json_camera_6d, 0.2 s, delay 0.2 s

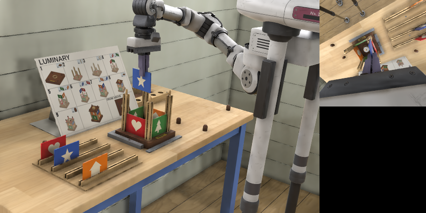R -55 -116 1531, -3 96 28, -76 17 -63, 2. Base. Camera 1509, 7 -94 -33
{"arm": {"position": [-0.055, -0.116, 1.531], "rotation": [0.648, 0.233, -0.725, -0.761, 0.165, -0.627], "gripper": 0.002}, "base": [0.000, 0.000, 0.000]}

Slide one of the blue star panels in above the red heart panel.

{"arm": {"position": [-0.048, -0.119, 1.568], "rotation": [0.791, 0.186, -0.583, -0.612, 0.221, -0.760], "gripper": 0.000}, "base": [0.000, 0.000, 0.000]}
